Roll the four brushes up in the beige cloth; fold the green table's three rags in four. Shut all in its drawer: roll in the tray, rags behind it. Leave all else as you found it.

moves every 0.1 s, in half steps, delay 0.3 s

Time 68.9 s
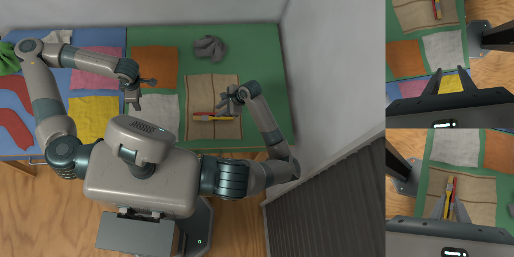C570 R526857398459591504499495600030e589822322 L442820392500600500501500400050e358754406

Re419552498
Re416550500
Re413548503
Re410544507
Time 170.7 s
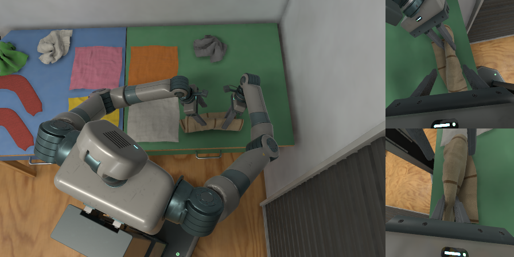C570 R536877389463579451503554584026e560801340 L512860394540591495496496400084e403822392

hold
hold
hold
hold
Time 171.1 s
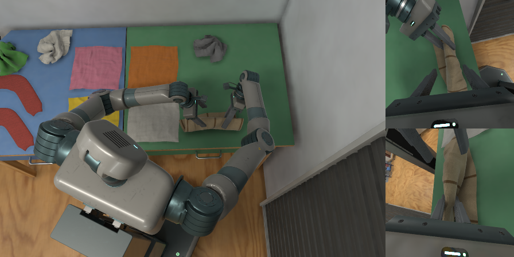C570 R535877389464578448504556583026e559801341 L512860393541591498496500400084e403822392

L500500500
hold
hold
hold
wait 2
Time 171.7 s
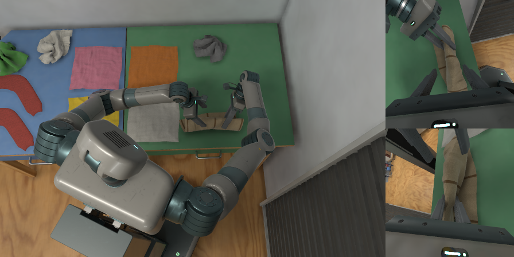C570 R535877389464578449504556583026e559801341 L512860393541591498496500400084e403822392

L498500488516500500500
L500502479533500499500
L503504472543500498500
L507506474544500497500
L508508478540500498500
L509512482537500498500
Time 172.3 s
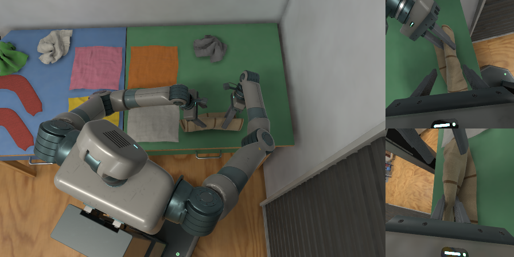C570 R535877389464578448504556583026e559801341 L512861391541591511496513401084e403824390

L507516486531500500500
L508516488526500499500
L509516492520500499500
L510518494514500498497
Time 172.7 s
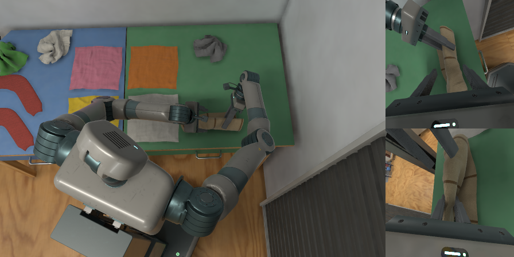C570 R536877388464578449504556583026e559801341 L514863388542586528496533406084e405827385

L511524501507500499497
L515530506
L519536513
L520540517
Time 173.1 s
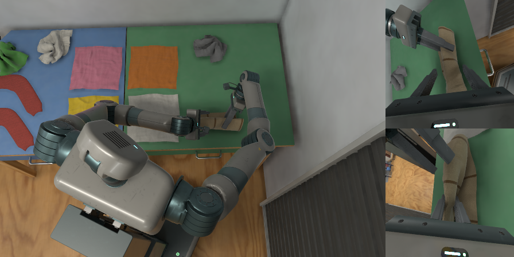C570 R536877389464578449504556583026e559801341 L515866387542582538497543410081e407829382

L518538519
L514530517500500500496
L507520512
L504512507502500499496
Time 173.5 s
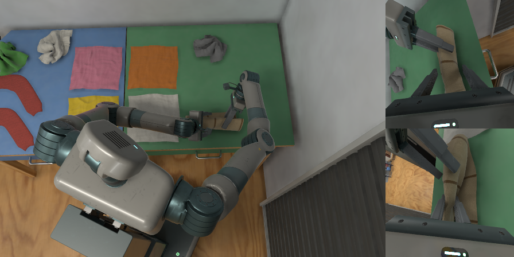C570 R536877389464578449504556583026e559801341 L519872390542582538496543410081e408829381

L501508504
L498506501500500500496
L498502501500500500500
L497500500500500500496
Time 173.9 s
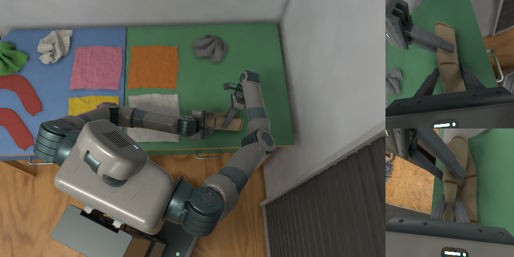C570 R536877389464578449504556583026e559801341 L520876392542582538497544410073e409829381

hold
L497498500500500500496
hold
L498498501500500500496
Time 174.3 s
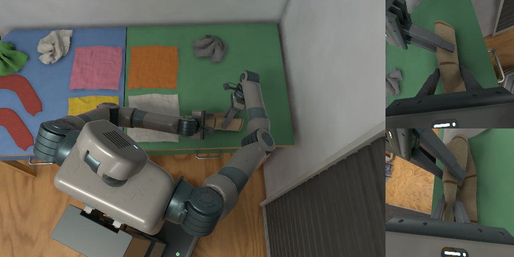C570 R536877389464578449504556583026e559801341 L520877392542582538497544410065e409829381

hold
hold
L499498498
hold
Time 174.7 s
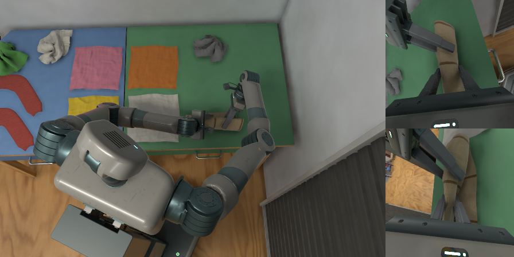C570 R536877389464578449504556583026e559801341 L520877392542582538496544410057e409829381

hold
L499500498500500500495
L499502498
L497504500500500500495
L497504500500500500495
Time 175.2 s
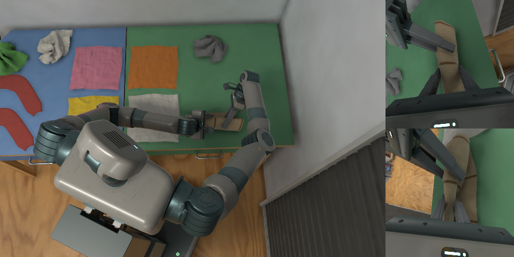C570 R536877389464578449504556583026e559801341 L520877392542582538496544410052e409829381

L497502500502500499495
L499500498502500499495
L499498498500500500495
L499498498500500500495
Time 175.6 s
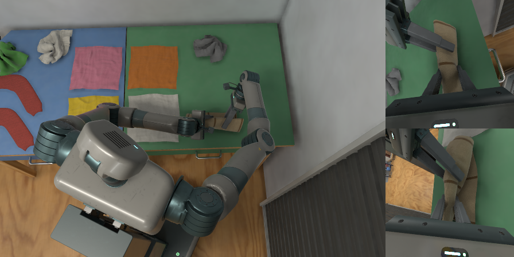C570 R536877389464578449504556583026e559801341 L520878393542582538497544410043e408829381

L499498498500500500495
L499500498500500500495
L499500498
L497500497500502500495
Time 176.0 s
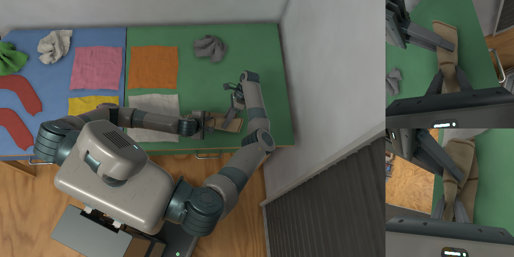C570 R536877388464578448504556582026e559801341 L520878393542582539497544410036e408829381

R497496500 L499498496
R497496500502500499510
hold
R497496497503500500512 L499500496500502500495
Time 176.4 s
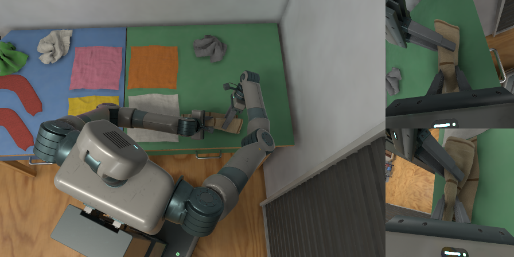C570 R536877388464577448503557582026e559801341 L520878393542582539497544410034e408829381

R499496496 L500500500500500500495
R499494496
R500488500500500500500
R504482505500500500503
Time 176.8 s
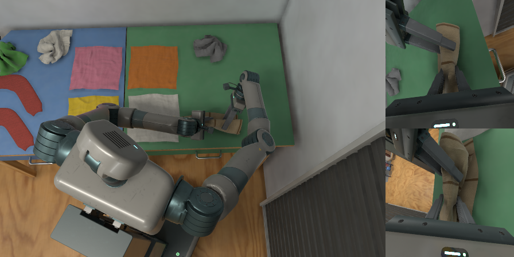C570 R536877388464578449503556583041e560801340 L520878393542582538497544410029e408830380

R509472514e500476521 L497498500500500500495
R512464521e500468528
R517454527e501458536
R520450530e499452540 L499496498500500500505
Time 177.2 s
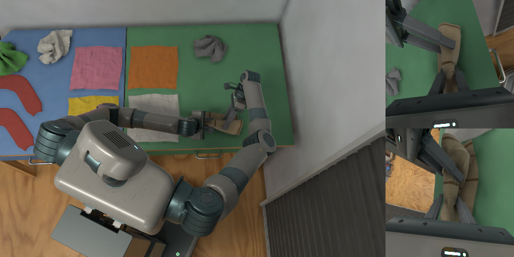C570 R537874389464578449503556583044e560800341 L521878393542582538497544410028e408829380

R515462521e499460533 L499496498
R507478512
hold
R499496498
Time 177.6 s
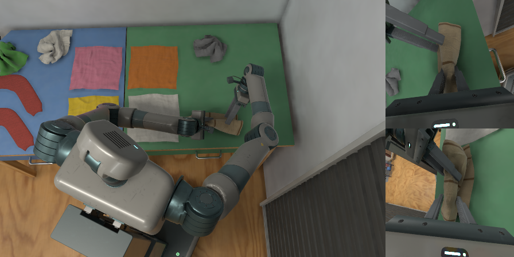C570 R540867394464578449503556583044e561793345 L521878393542582538497543410028e408829381

hold
hold
R501488504507500499503 L499498498492500499500
R505478512513500500504 L499496498482500500500
R507470515517500499500 L497496500474500501500e498484525
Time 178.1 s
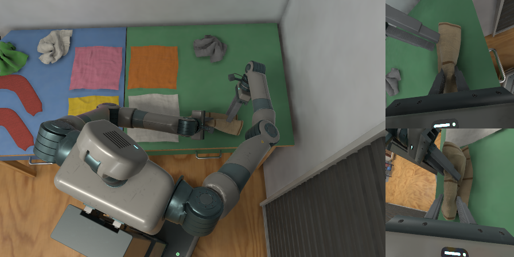C570 R540867394464578449503556583044e562792346 L521878393542582538497543410028e408829381

R507470515520500499500 L497496497472502500500
R506472510520500499500 L497496497470500502500
R505476509523500499500 L499496496470500502500
R502478506521500500500 L499494496469500500500
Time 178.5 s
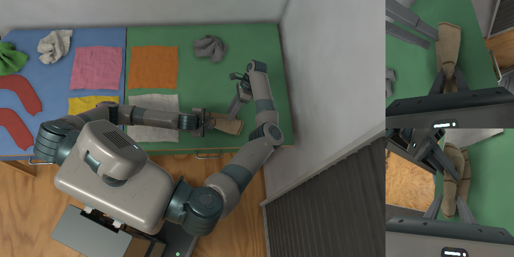C570 R541864397464582456503549587048e566791343 L520878393542586528496532405028e408828383

R503482503521500500505 L499496496469500500500
R500486497520502499500 L497496497469500500500
R498488494523502499503 L497496497469500500500
R499488490523500499500 L496496495467500501500
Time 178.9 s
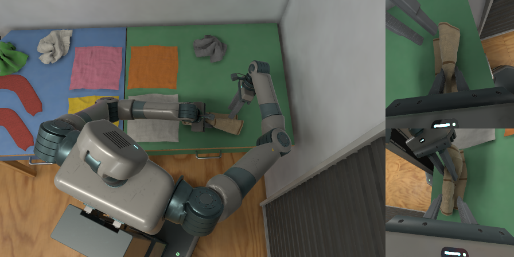C570 R542860398465587466503537593053e573791336 L521878392541590512496515401028e408826386

R498488486523500499500 L498496494467500501500
R499490483523500499500 L498496494467500501500
R497492481521500500505 L498496494467500501500
R499494480521500500500 L498496494467502501500
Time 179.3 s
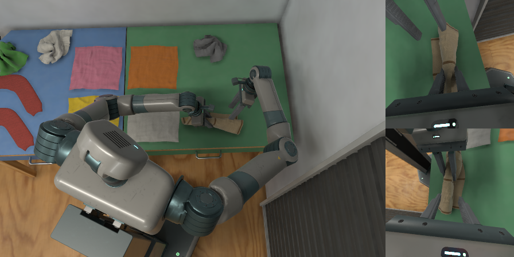C570 R542859397465591478504525597056e579793328 L520878392541591495496496400028e408824388

R497494481521500500500 L498496494466500500500
R497496481523500499500 L498496494466500500500
R497498481523500499500 L498494491466500500500
R499498480523500499500 L498494491467500501500
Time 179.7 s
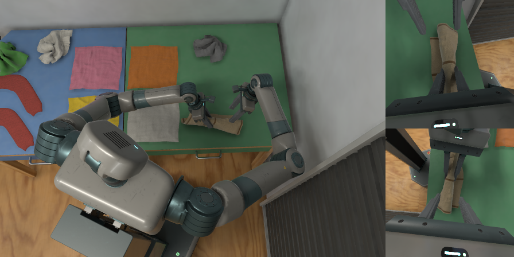C570 R543858394466593490504512599061e584794318 L520878391540589478496478403027e410822390

R499498480523500499503 L498494491466500503500
R496498480523500499500 L499494493464500501500
R496498480523500499500 L496494493464500501500
R495498481521500500500 L496494493466500500500
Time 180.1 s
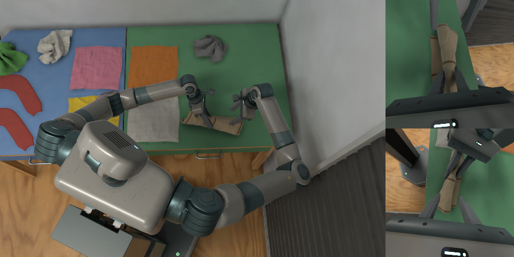C570 R543858391466594504504497600064e588796308 L520877390539582459497456410027e412821391

R496498483521500500503 L498494491466500500500
R496500483521500500500 L498494491467500501500
R495502481523500499500 L496496493467500501500
R494502484523500499500 L498494491466500503500
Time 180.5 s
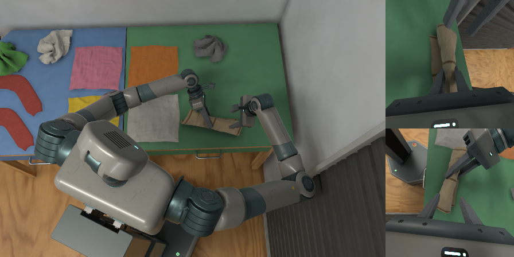C570 R542858388467593514504486599067e591796298 L520876389539574445497441419027e417820390

R493504485523500499500 L496494493466500503500
R491506486520500499500 L496494493464500501500
R491508486520500499504 L496496493466500500500
R490510485520500499500 L496496493466500500500
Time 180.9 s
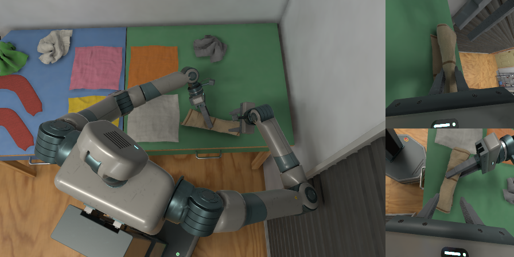C570 R542858386467591526504474596067e593797288 L520876387538562431497426433027e423819390

R490510485520500499500 L496494493470500502505
L498494494478500502500
R495502494508500501500 L498496494
hold
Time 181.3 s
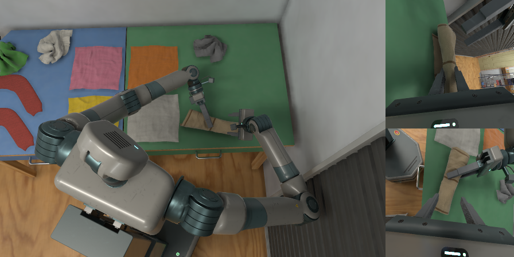C570 R541860384468587536504463593071e593798279 L520876387538547420498414449027e432815390

L496496498499500498500
R497498500
L497496497
hold
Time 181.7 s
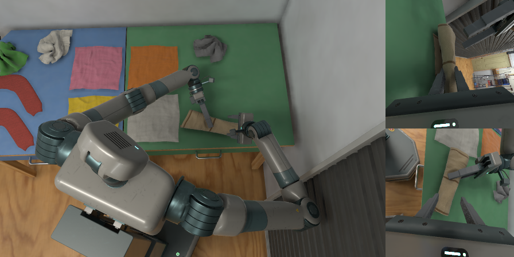C570 R540861383467586540504459591071e593799277 L520876386537543418498412453027e435813390

hold
hold
hold
hold
